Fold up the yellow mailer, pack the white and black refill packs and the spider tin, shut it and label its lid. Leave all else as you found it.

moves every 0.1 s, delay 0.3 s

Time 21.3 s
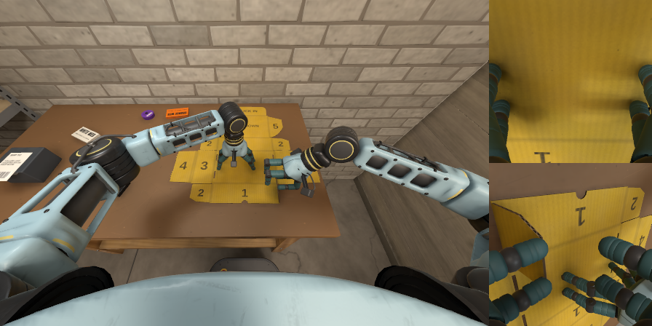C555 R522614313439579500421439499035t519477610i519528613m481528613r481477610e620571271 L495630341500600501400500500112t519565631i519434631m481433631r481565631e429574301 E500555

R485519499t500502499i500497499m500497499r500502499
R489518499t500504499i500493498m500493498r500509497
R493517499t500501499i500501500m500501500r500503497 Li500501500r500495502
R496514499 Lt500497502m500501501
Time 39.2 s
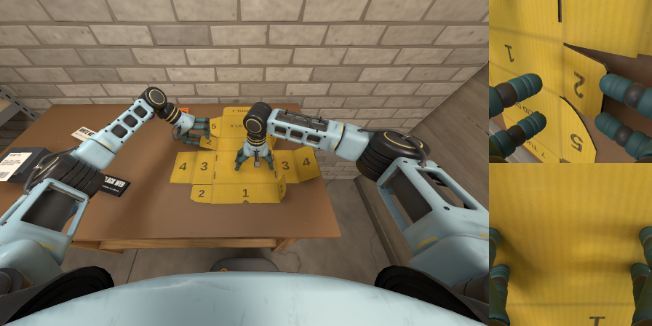C555 R513630341500600500400500499112t519433631i519566631m481566631r481433631e579569303 L464622366561579501421561498040t519528612i519472613m481472612r481528613e411577292 E500555

L527490500
L529493500t500502502r500502502
Rr500506502 L530497500t500503503r500503503
L531501500t500504503r500504503
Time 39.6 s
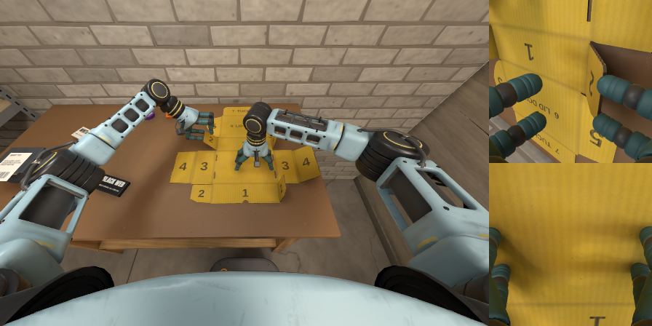C555 R512630341500600500400500499112t519434631i519566631m481566631r481433631e579569303 L469616367561579501421561498038t519526611i519472613m481472612r481526611e412574294 E500555

Rt499505501m500498501r500506502 L530505500
L529509500t500506504r500506504
Ri500497502 L527514500t500507504r500507504
Rt500503502 L525517500t500508504r500508504
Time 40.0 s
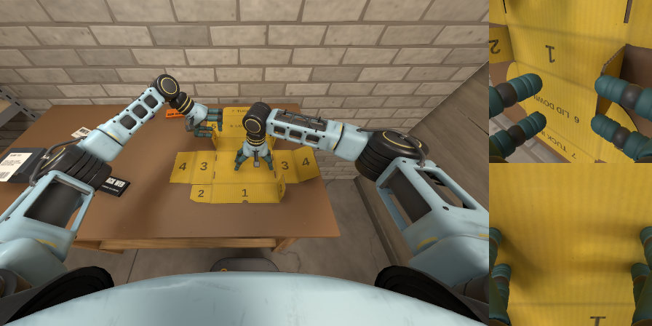C555 R512630341500600501400500499112t519434631i519567631m481566631r481434631e578569303 L478613367561579501421561499037t519525611i519472613m481472612r481525611e415574296 E500555

Ri500496502 L521521500t500508503
Rm500496502 L520518500r500500499
Ri500496501 L516519500t500502501i500501500m500501500r500499500
Ri500496501 L513519500t500497499i500504499m500504499r500495499
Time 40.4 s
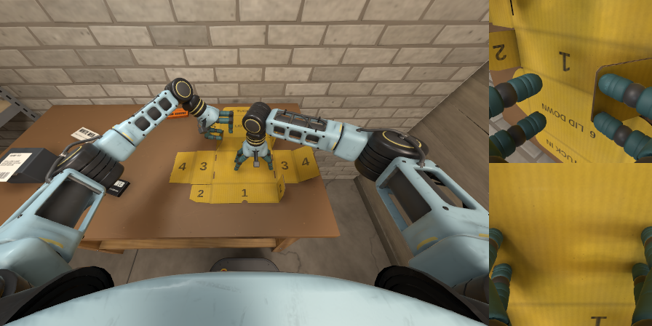C555 R512630341500600501400500499112t518435631i519567631m481567631r481435631e577569303 L487616367561579501421561498042t519530614i519472613m481472612r481529614e420575298 E500555

Ri500496501 L509518500t500494498i500508497m500508497r500492498
Rr500505501 L506516500t500492497i500509496m500509496r500491497
L503512500t500500498i500497501m500496501r500502499
R500508499t500504501i500496502 L500504500
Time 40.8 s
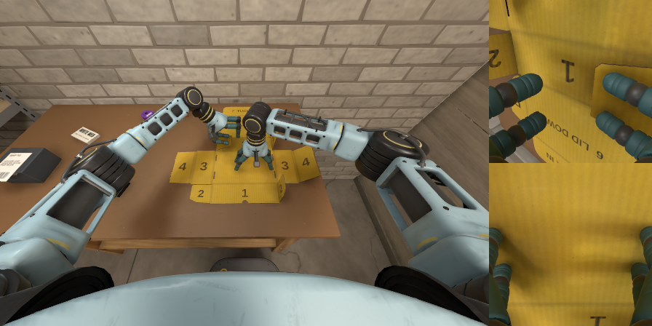C555 R512630341500600500400500499112t518434631i519567631m481567631r481434631e578569303 L493623367562579501421562498042t519531615i519473612m481473612r481529614e425578298 E500555

Rr500505502 L490485500t500504500e489492500
Rm500496501e499500500 L478465500t500503500m500497501
Rt500503501 L466454499t500501500
L457455499i500499500
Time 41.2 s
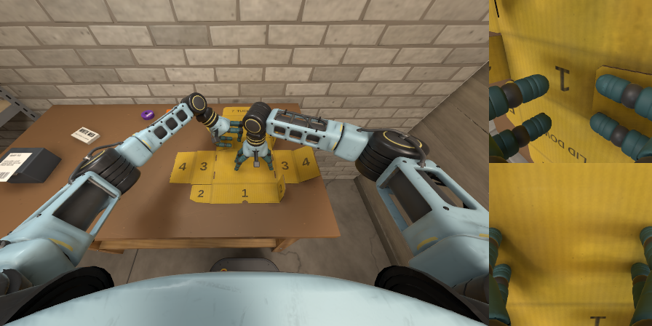C555 R512630341500600500400500499112t519434631i519566631m481567631r481434631e578569303 L495627367562579501421562498035t519527612i519475612m481475611r481526612e427579298 E500555

Ri500495501r500505502 L450465498
L447477493
L455490479
L466500462
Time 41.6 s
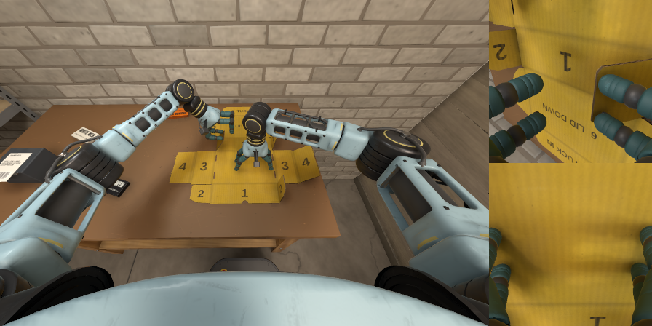C555 R512630341500600500400500499112t519434631i519566631m481566631r481434631e578568303 L485614367561579502421561498039t519528612i519472612m481472612r481528612e418574297 E500555

L477508448
L483510440e454503455
Ri500496502 L485511436e456497453
L486511435
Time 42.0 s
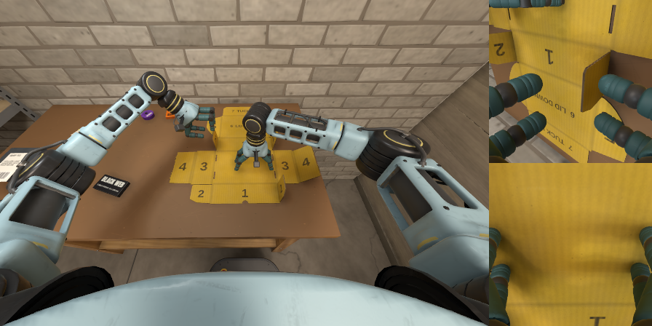C555 R512630341500600500400500499112t519434631i519566631m481566631r481433631e578568303 L470609361562579502421562498040t519528612i519472612m481472612r481528612e406574290 E500555

Rt500504502r500506503 L487512435
L487511436
L487512437
L489514440
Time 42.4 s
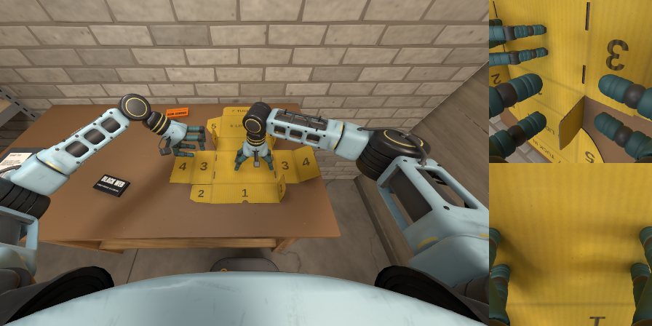C555 R512630341500600500400500499112t519434631i519566631m481566631r481433631e578568303 L464612340561579502421561498040t519528612i519472612m481472612r481528612e390573274 E500555

Rt499505501i500496502 L494525455
Rr500507502 L499535472
L503538487
Rt500504502 L503533495
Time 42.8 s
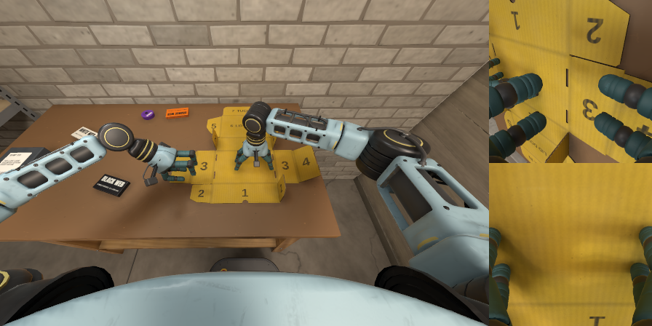C555 R512630341500600500400500499112t519433631i519566631m481566631r481433631e578568304 L459616319561579502421561498040t519528612i519472612m481472612r481528612e380566257 E500555

L503521498
hold
hold
Lt500501501
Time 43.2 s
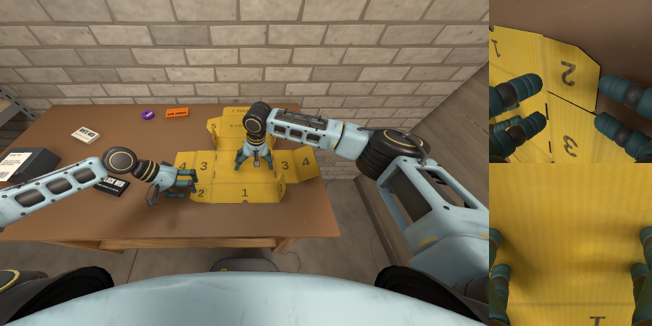C555 R512630341500600500400500499112t518434631i519566631m481566631r481434631e578568304 L459628311562579501421562498040t519528612i519472612m481472612r481528612e379566253 E500555

Lr500501501
hold
Rm500497502 L503500500
L506500501
L510500501r500502501
L511501501t500501501
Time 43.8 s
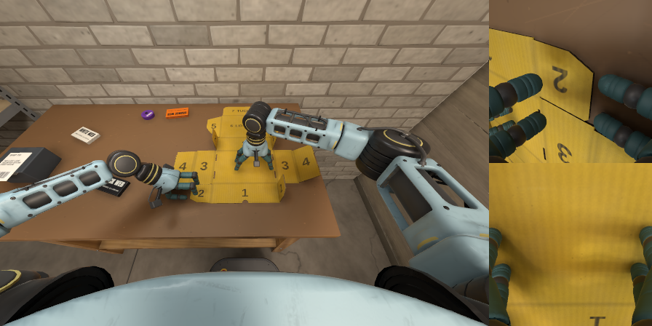C555 R512630341500600500400500499112t518434631i519566631m481566631r481434631e578568304 L459630311562579501421562498040t519528612i519472612m481472612r481528612e379567253 E500555

L509501500
Ri500495501 L506500500t500501501
Rm500497501
L505499500
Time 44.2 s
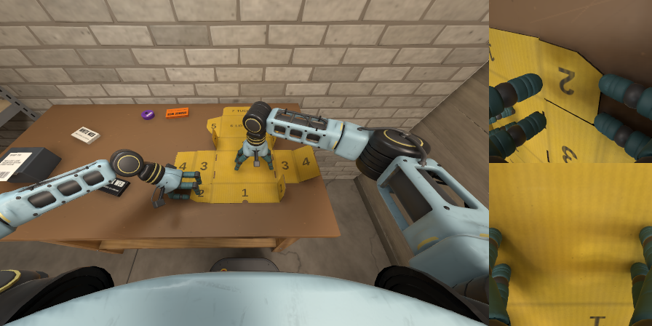C555 R512630341500600500400500499112t518434631i519566631m481566632r481434631e578568304 L462630312561579501421561498040t519528613i519472612m481472612r481528612e380569255 E500555

Rt501504501 L505498500
L505496500
L505494500t500499499
Rt500505502i500497502r500507503 L506491500r500499499
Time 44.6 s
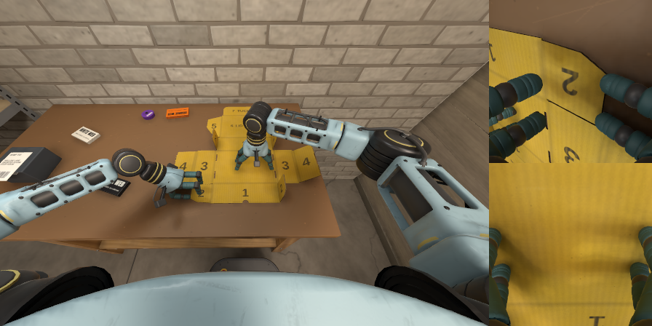C555 R512630341500600501400500499112t518434631i519565631m481566632r481434631e579568304 L463630312561579501421561498041t519529613i519472612m481472612r481529613e381569255 E500555

Rm500498500 L507488500
L508486500
Rr500508503 L510485501t500498498r500499499
L512484501r500499499
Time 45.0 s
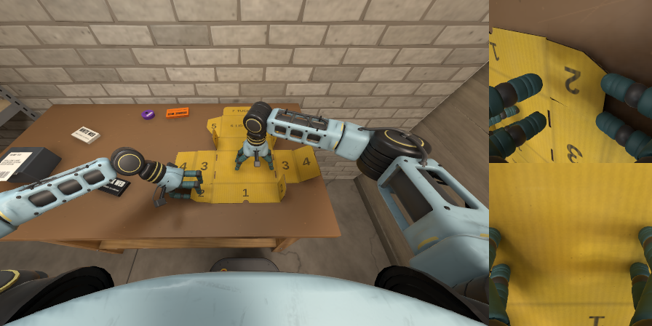C555 R512630341500600501400500498112t519433631i519565631m481566632r481433631e579568303 L463628312561579501421561498042t519530614i519472612m481472612r481530614e381569255 E500555

Ri500497501 L515484501
L518484501
L521485501
Rm500499501 L523486501t500501501e505504513
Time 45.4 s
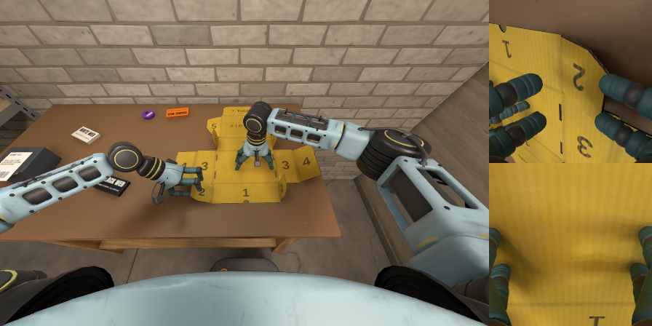C555 R513630341500600501400500498112t519434631i519566631m481565631r481433631e579568304 L465623312561579501421561498040t519528612i519472612m481472612r481528613e381568256 E500555

Rt500506502 L525489501
Ri500498501 L527491501t500503502r500502502
Rr500508502 L529495501t500504503r500503503
Rr500508502 L531498501
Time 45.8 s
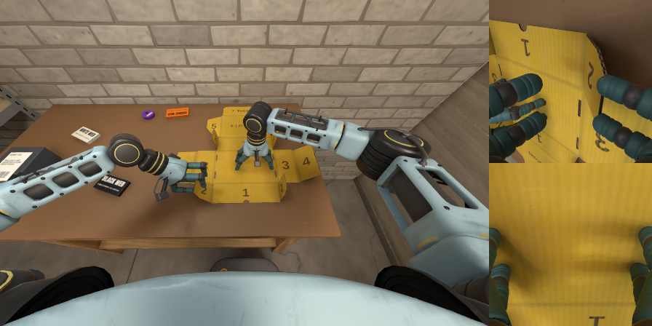C555 R513630341500600501400500498112t519434631i519566631m481566631r481433631e579568304 L469617312561580501421561498038t519526611i519472612m481472612r481526611e382568259 E500555

L531503501t500505504r500505504
L530507501t500507504
Rt500504502i500496501 L528511501t500508504r500507505
Rm500497501 L526515501t500510504r500509505
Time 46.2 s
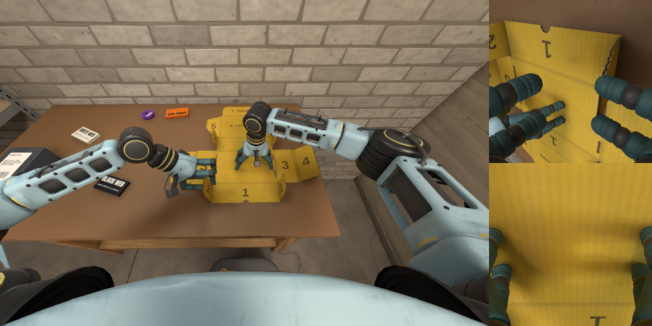C555 R512630342500600501400500498112t518435631i519567631m481567631r481435631e578568304 L478613312561579501421561498036t519525610i519472612m481472612r481525610e384571265 E500555

Rr500506502 L523519501r500510505
Ri500496502 L521518500t500501500
Rt501504501i500496502 L518518499t500498498
L515519499r500502500
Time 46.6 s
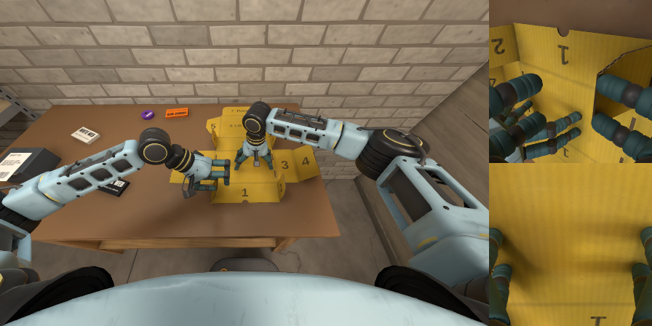C555 R512630341500600500400500498112t518435631i519567631m481567631r481435631e577568304 L487615312561579501421561498041t519529613i519472612m481472612r481528613e389577271 E500555

L511519500r500501499
L508517500r500500499
Rr500506503 L504514500r500500498
Rm500497502 L502509500r500500498
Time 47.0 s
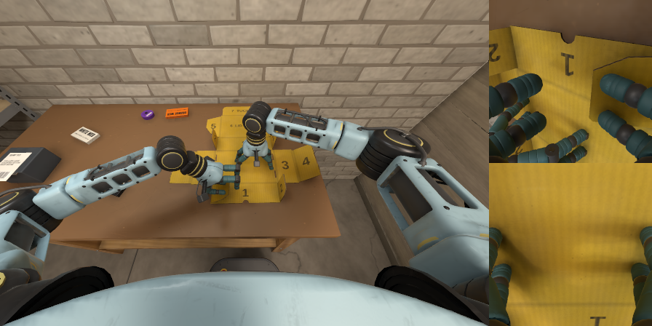C555 R512630341500600500400500498112t519434631i519566631m481566631r481435631e578568303 L494622312561579501421561498041t519529613i519472612m481472612r481532615e394582273 E500555

L495495500r500500498
L485474500r500501499
Rt500503502i500496502m500497501 L473458500
Rr500506502 L462453500r500501500
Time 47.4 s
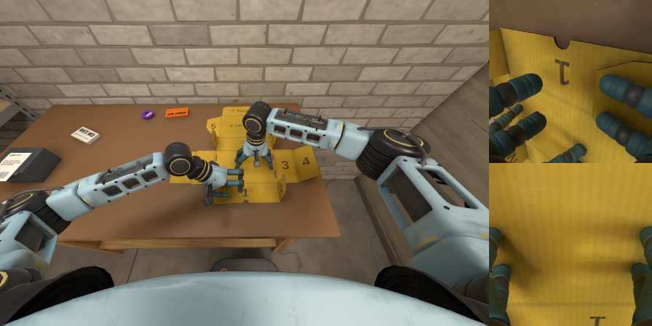C555 R512630341500600500400500498112t519434631i519566631m481566631r481434631e578568303 L496627312562579501421562498040t519528613i519472612m481472612r481529613e396584274 E500555

L454460500
Rm500497501 L447471500r500501500
Rt500504501 L444485506r500501500
Ri500496501 L444497517r500500501
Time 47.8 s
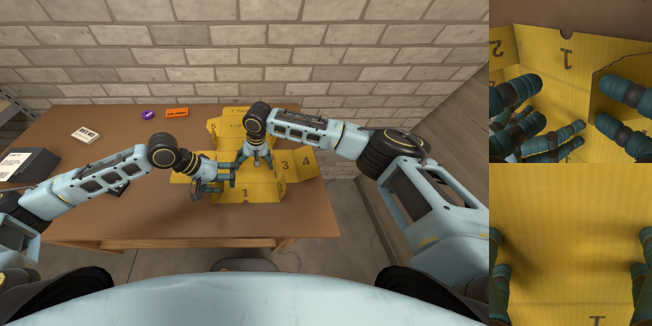C555 R512630341500600501400500498112t519434631i519566631m481566631r481434631e578568303 L488615312562579501421562498040t519528612i519472612m481472612r481528612e390578271 E500555

L446506528r500500501
L448511535r500500501
L449513538r500500499
L450514539r500500499
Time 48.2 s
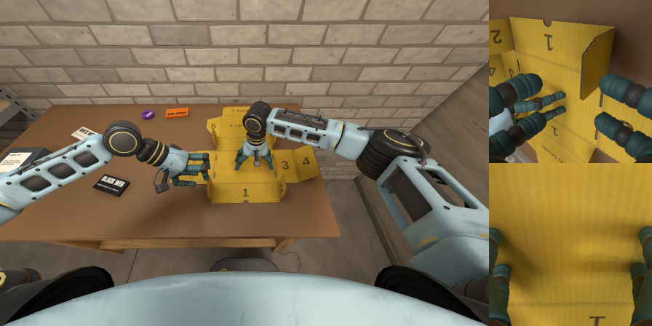C555 R512630341500600500400500498112t519434631i519566631m481566631r481434631e578568304 L470608314562579501421562498040t519528613i519472612m481472612r481528613e381567260 E500555

Rm500497500 L451515539e505504511
L452516538
Ri500497501 L461522532
Rm500498501 L476533521
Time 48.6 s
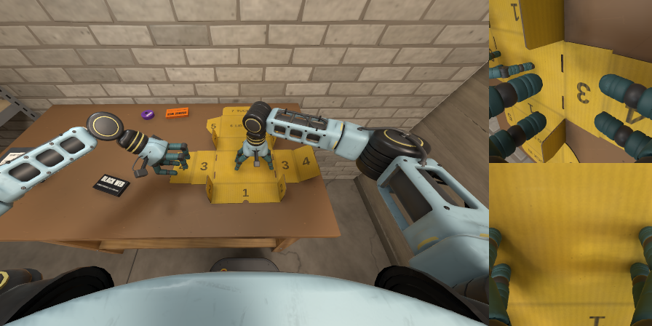C555 R512630341500600501400500498112t519434631i519566631m481566631r481434631e578568303 L452612326562578501422562498040t519528613i519472612m481472612r481528613e381567259 E500555

L491538511
Rr500507502 L499536504
L502527502
L502515500
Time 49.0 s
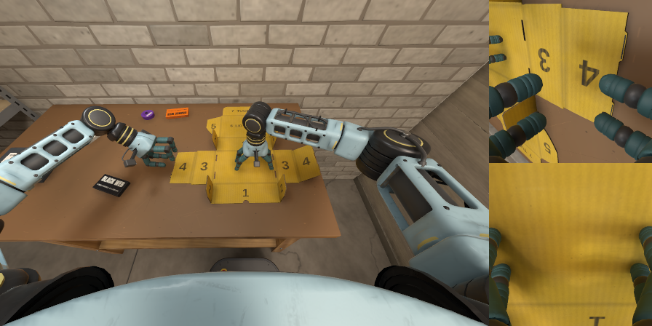C555 R512630341500600500400500498112t519434631i519566631m481566630r481434631e578568303 L438620337562578500422562499040t519528612i519472612m481472612r481528612e384570264 E500555

Rm500498502
Ri500497502
Rm500497502 L501501500
Rt500504501
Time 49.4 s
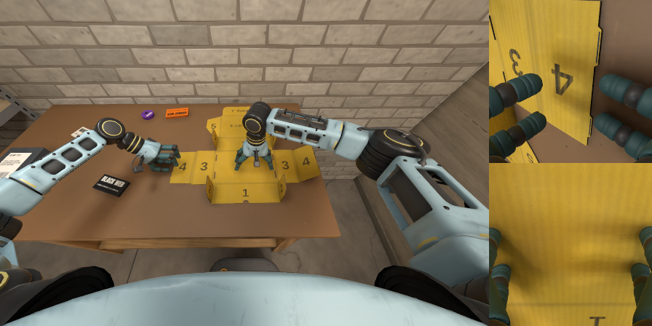C555 R512630341500600500400500498112t519434631i519566631m481566631r481434631e578568303 L438630338562578501422562498040t519528613i519472612m481472612r481528612e385574265 E500555

Rm500497501 Lr500501501
Rt500504501r500506502 L505501499t500501501
L509501498
L512501498500499500500
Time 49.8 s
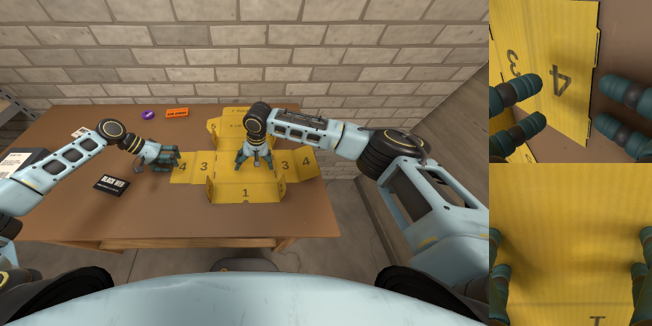C555 R512630341500600501400500498112t519434631i519566631m481566631r481434631e578568303 L438630339562579501421562498040t519528612i519472612m481472612r481528612e385574265 E500555

Rt500504502i500496501 L511501499
L508500500
hold
L505499500r500501501
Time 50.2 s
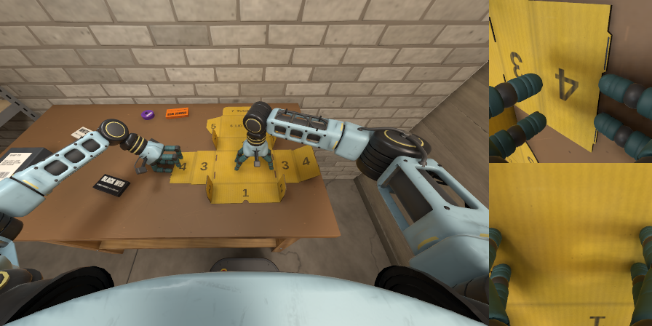C555 R512630341500600500400500498112t519434631i519566631m481566631r481434631e578568303 L440630338561579501421561498040t519528612i519472612m481472612r481528612e385574265 E500555

Ri500497501 L505498500
L505496500
Rm500498500 L505494500
Rt500505502r500507503 L505492500t500499499
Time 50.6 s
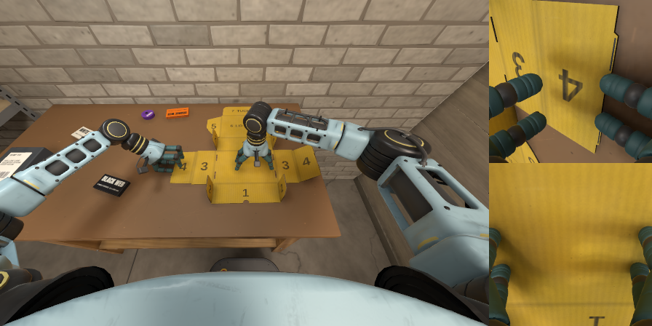C555 R512630341500600500400500498112t518433631i519565631m481566631r481434631e579568303 L441630338561579501421561498041t519529613i519472612m481472612r481529613e386574265 E500555

Ri500498501 L506490500r500499499
L508487500500500499500
Rt500506502 L510485500t500498498
L513483500r500499499
